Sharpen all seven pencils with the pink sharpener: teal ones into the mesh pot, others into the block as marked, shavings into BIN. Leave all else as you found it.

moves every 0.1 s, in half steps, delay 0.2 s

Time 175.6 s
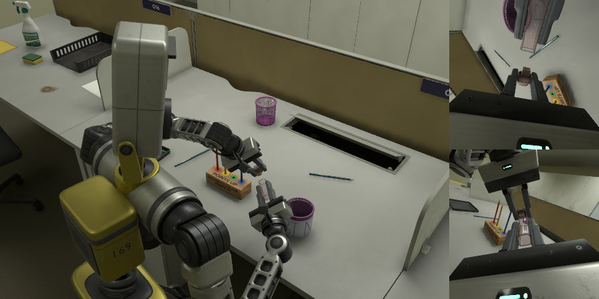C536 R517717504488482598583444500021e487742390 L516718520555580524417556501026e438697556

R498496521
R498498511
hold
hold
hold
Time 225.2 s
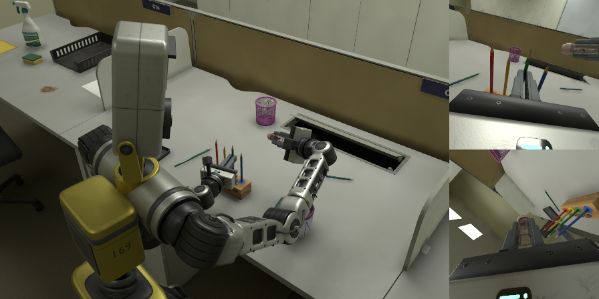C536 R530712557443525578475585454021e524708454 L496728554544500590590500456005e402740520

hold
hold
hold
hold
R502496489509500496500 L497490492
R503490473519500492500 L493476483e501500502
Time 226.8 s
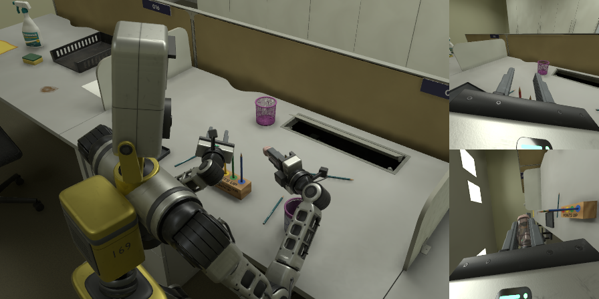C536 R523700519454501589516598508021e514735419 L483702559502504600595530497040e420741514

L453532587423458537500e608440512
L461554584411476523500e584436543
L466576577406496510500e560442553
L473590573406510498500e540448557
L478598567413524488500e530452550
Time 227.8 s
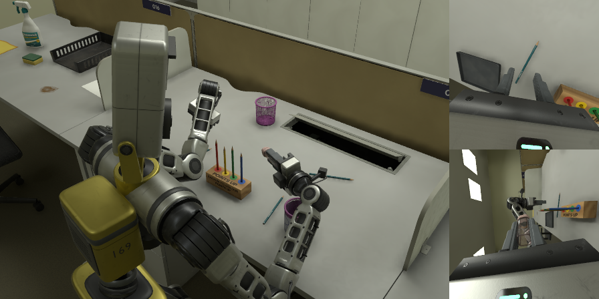C536 R522700518454500589517598509021e513736417 L465736599482597518573525437040e459715524

L497536517484516484500e495478528
L497514507495506493500e500488510
Le503496500
L500500503
hold
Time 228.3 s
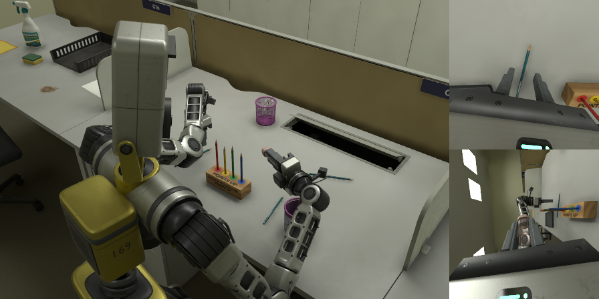C536 R522699518454500589518598509021e513735417 L464748604500600500562500421040e459706534

hold
hold
L500510497500500500476
L499520496
L500534497
L502546499
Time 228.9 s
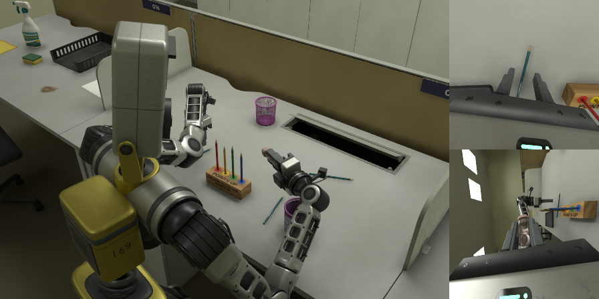C536 R522700518454500589517598509021e513736417 L464749604500600500562500421026e459706533

L500550500
L500544500
L500530500
L500514500
L500504500
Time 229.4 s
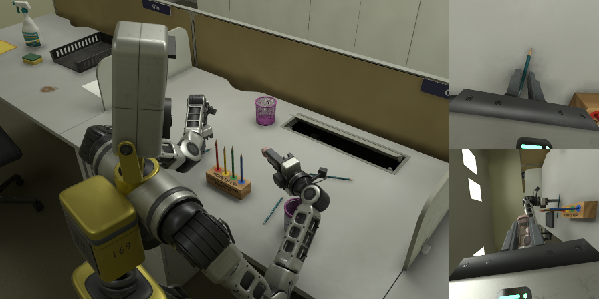C536 R522700518454500589517598509021e513736417 L464761604500600500562500421016e457710532

hold
L500504500500502500484
hold
hold
hold
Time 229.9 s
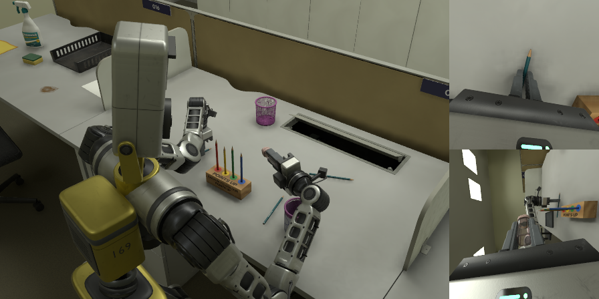C536 R522700518454500589517598509021e513736417 L464762604500600500561500421006e457710532

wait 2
L497492500
L498476501
L501454502503498500500
R500500500 L499440506507496503500
L491440519523486508500
L482442537541472513500
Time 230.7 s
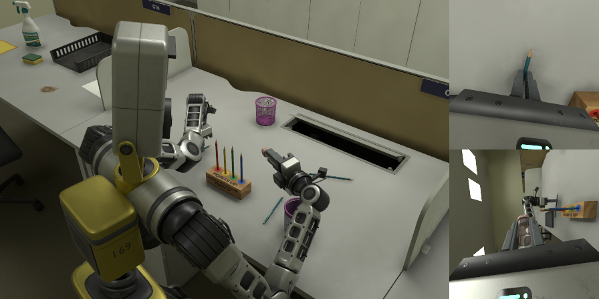C536 R522700518454500589517598509021e513736417 L464757604500600501562501421006e458709532

L477432548560462516500
L473414556577458519500e505532448
L472394551586460515500e482552454
L477380543592464509500e463562468
L487370531594474505500e456560475
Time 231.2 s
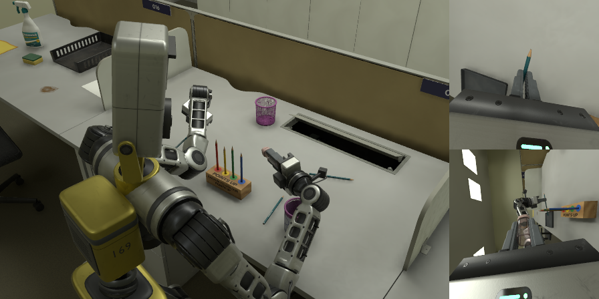C536 R522700518454500589517598509021e513736417 L459737615481589543577540451006e462712523

L495364518594482505500e459550480
L504362502592490502500e459542483
L512362489590500500500e454538493
L522364475586508501500e446536504
L532370463584516502500e447532508
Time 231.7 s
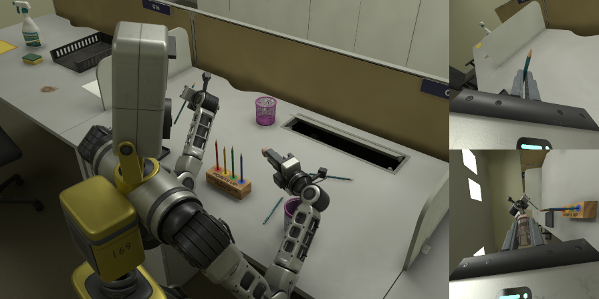C536 R522700518454500589517598509021e513736417 L456701621463525589580558517006e452726516

L542376448581524504500
L551386437576530508500
L559398427572538513500
L567410418569544518500
L576424410562548522500
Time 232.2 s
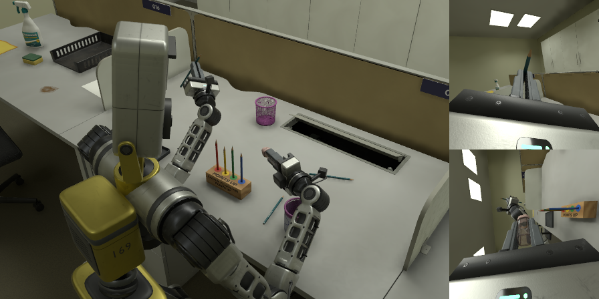C536 R522700518454500589517598509021e513736417 L466666609480453586585536539006e437734519

L580440402558552527500
L584458397554556535500
L587476395547558543500
L589496393540556553500
L589514393534556562500
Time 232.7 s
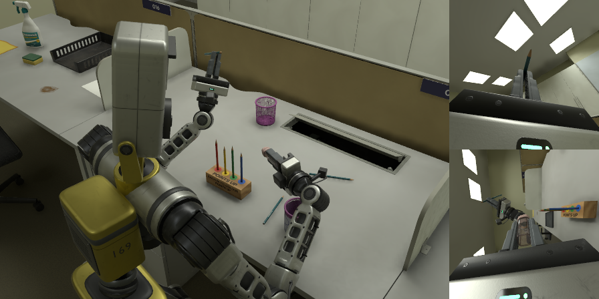C536 R522700518454500589517598509021e513736417 L488647583529415544591539517006e414731537

L584538400527552569500
L577558407520544577500
L566576417512534587500
L555592432507524593500
L534594451503510588500
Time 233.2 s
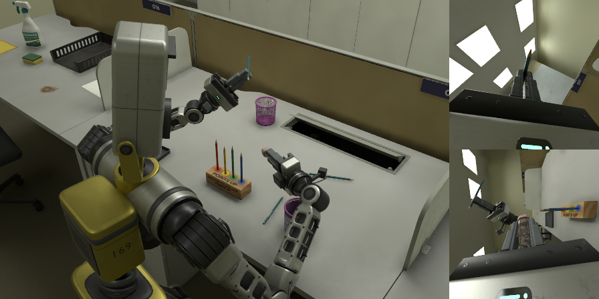C536 R522700518454500589517598509021e513736417 L512653554583445493555583493006e398707558

L517590469501498582500
L503588480499486579500
L493590490498476577500
L478588501500462576500
L467582509502450572500
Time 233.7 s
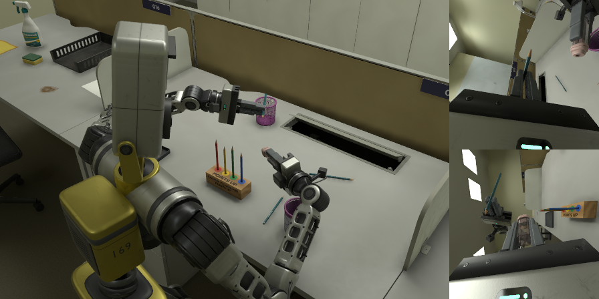C536 R522700518454500589517598509021e513736417 L520679541597522487477597490006e402693564

L459566514504446561500
L458550513507448549500
L474530498507464531500
L497514485503482515500
L505506482
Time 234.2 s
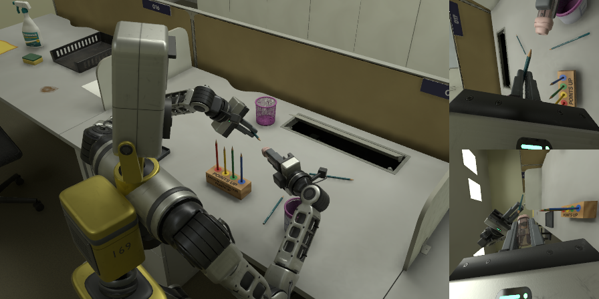C536 R522700518454500589517598509021e513736417 L511698543564573524434569469006e421688565

L505502487
L504500492
L502500496
hold
hold
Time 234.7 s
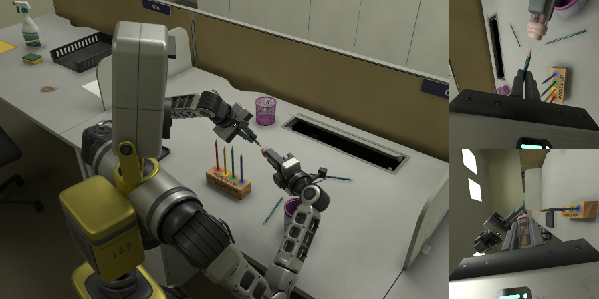C536 R522700518454500589517598509021e513736417 L512700539557576530433565465006e428687563

hold
R500500500505500489500 L502502496
R500500500509500481500 L505502489
R500500500507500485500 L509502479
R500500500504500492500 L512500472e528494490
L515500470e530490491
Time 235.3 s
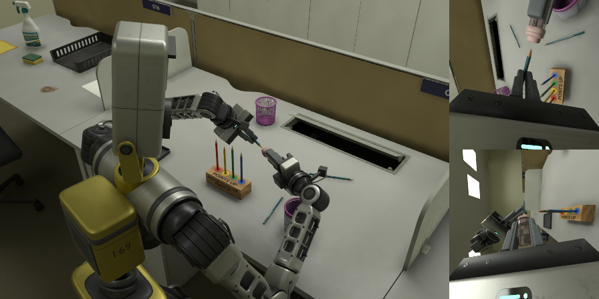C536 R522700518454500589524596512021e513736417 L512700538557576530432565465006e429688563

L515500472e531496488
L513500476
L509500481
L506500488
R500500500498500504500 L504500492
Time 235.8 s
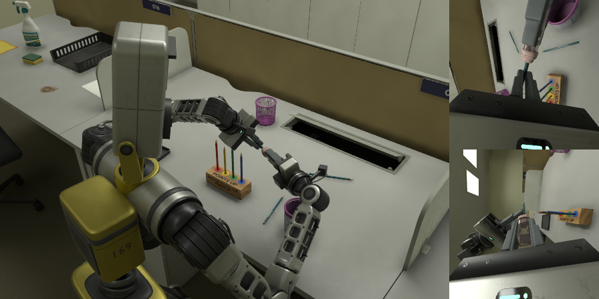C536 R522700518454500589528595514021e513736417 L516700530557576530432565465006e437687560

R498500501489500522500
R498500504478500545500
R498500504463500570500
R498500504453500589500
R497500502450500599500
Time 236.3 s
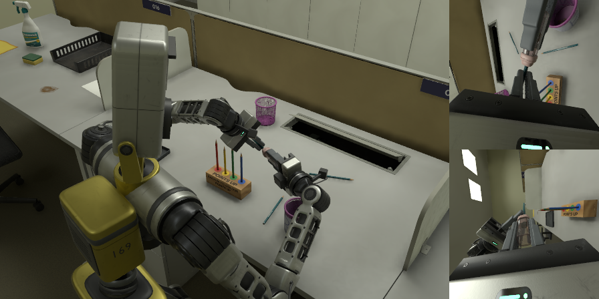C536 R523700517453500588511599506021e514736417 L517700529557576530433565464006e439687560

R497500502449500602500
R497500502449500602500
R497500502446500601500
R497500502446500601500
R498500504449500602500
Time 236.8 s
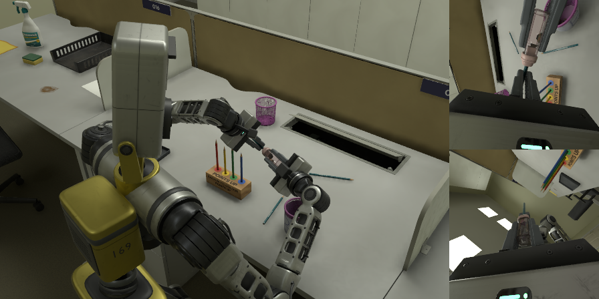C536 R523700517454500589431563464021e514735416 L517700529557576531433565464006e439687560

R498500504449500602500
R497500502448500603500
R497500502448500603500
R497500502449500602500
R498500504448500600500
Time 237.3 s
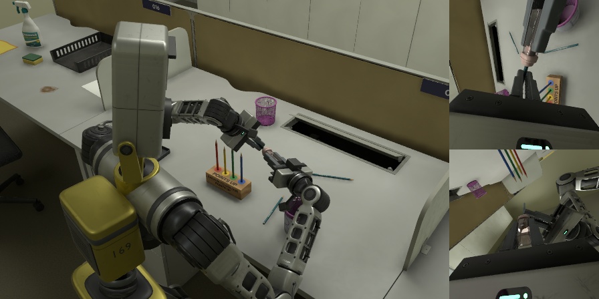C536 R522700517454500589419461457021e516735414 L517700529557576531433565464006e439687560

R497498502448498600500
R497498502449500602500
R497498502449500602500
R497498502449498602500e501498502
R498498504449500602500
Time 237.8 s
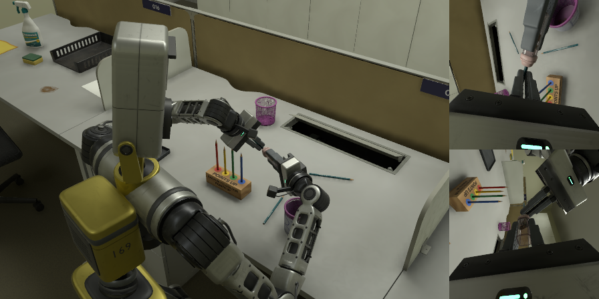C536 R522700517454500589492400496021e517734413 L517700529557576531433565464005e439687559

R497500502448500603500
R498500501449500602500
R500500503449500602500
R498500504449500602500
R497498502449500602500
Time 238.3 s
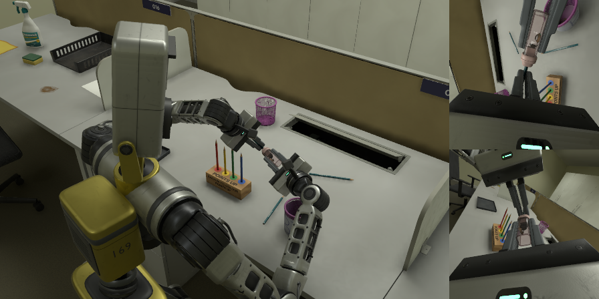C536 R522700517454500589574445539021e519733412 L517700529557576531433565464005e439687559

R498498501450500599500
R498498501459498580500
R500500503473500556500
R500500500495500511500
R501500494519500467500
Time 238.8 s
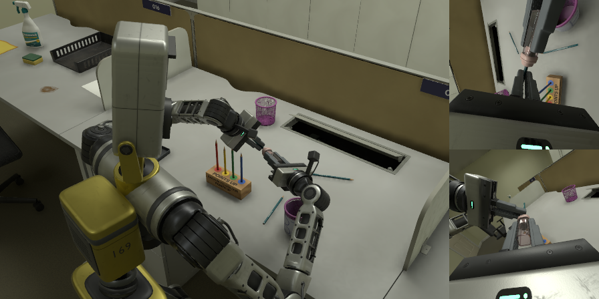C536 R523699517453501588581540542021e522731410 L517700529557576531433565464005e439687559

R501500494536500433500
R502500496547500411500
R502498496550500401500
R500500497550500401500
R500500500552500400500
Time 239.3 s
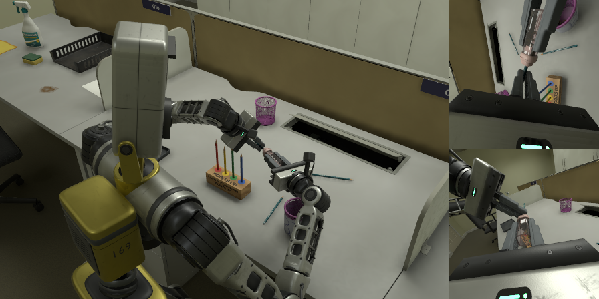C536 R523699517454500589589500546021e520732410 L517700529558576530433565465005e439687559

R500500500552500400500
R500500500552500400500
R500500500552500400500
R500500500552500400500
R500500500550500401500
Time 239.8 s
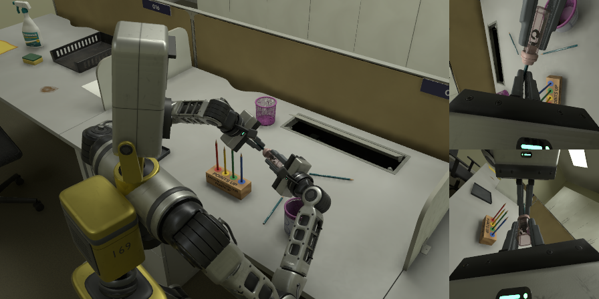C536 R523700516453500588542412522021e518733412 L517700529558576530433565465005e439687559

R500500500550500401500
R500500500552500400500
R500500500552500400500
R500500500552500400500
R500500500552500400500
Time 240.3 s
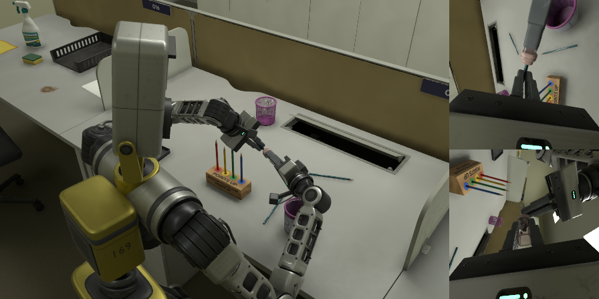C536 R523700516453500588452416474021e516734413 L517700529557576530433565465005e439687559

R501500502552500400500
R501500502552500400500
R500500500552500400500
R500500500552500400500
R500500500552502400500
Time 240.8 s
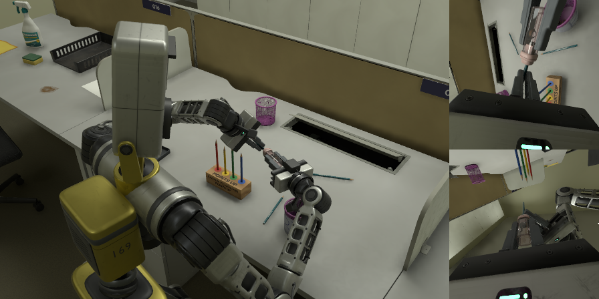C536 R523700516453500588412509453021e515735415 L517700529557576530433565465005e439687559

R500500500552502400500
R500500500552500400500
R500500503550500401500
R499498506550500404500
R497498507540500421500
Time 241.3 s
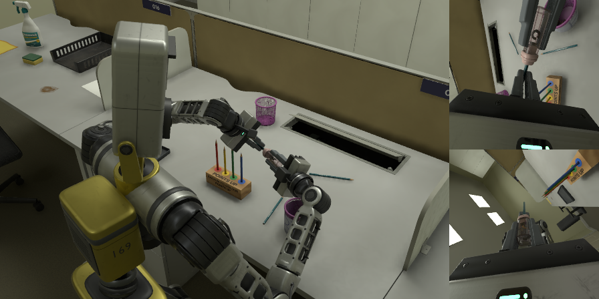C536 R523700516453500588465592482021e514735415 L517700529557576530432565465005e439687559

R497500507529500443500e494502512
R496500505515500470500
R498500504506500491500
hold
hold
